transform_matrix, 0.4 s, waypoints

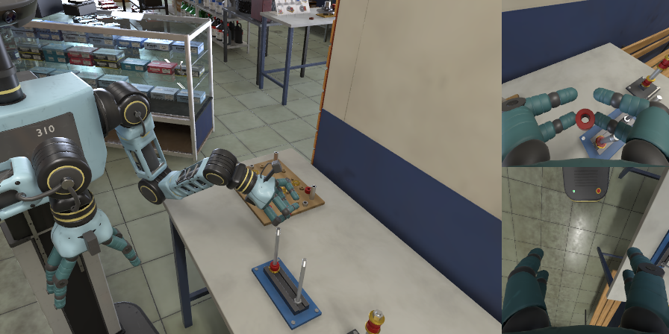R 412 -9 292, 0 0 -100, 0 100 0, 112, tips 19 -66 131, 19 66 131, -19 66 131, -19 -66 131. L 469 461 211, 64 59 -49, 68 -74 -1, 17, tips 19 17 109, 19 -17 109, -19 -18 109, -19 18 109. Base. Camera 883 -94 802, -60 57 -57, 67 74 3
right matrix: -1.000 0.000 -0.002 0.412 0.000 1.000 -0.002 -0.009 0.002 -0.002 -1.000 0.292; gripper: 0.112; thumb: 0.019 -0.066 0.131; index: 0.019 0.066 0.131; middle: -0.019 0.066 0.131; ring: -0.019 -0.066 0.131
left matrix: 0.368 0.677 0.637 0.469 0.332 -0.736 0.591 0.461 0.869 -0.006 -0.495 0.211; gripper: 0.017; thumb: 0.019 0.017 0.109; index: 0.019 -0.017 0.109; middle: -0.019 -0.018 0.109; ring: -0.019 0.018 0.109
base: 0.000 0.000 0.000

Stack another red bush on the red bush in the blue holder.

right matrix: -1.000 0.001 -0.002 0.412 0.001 1.000 -0.001 -0.009 0.002 -0.001 -1.000 0.292
left matrix: 0.367 0.673 0.642 0.486 0.331 -0.740 0.586 0.417 0.869 -0.002 -0.495 0.209; middle: -0.019 -0.012 0.106; ring: -0.019 0.012 0.105
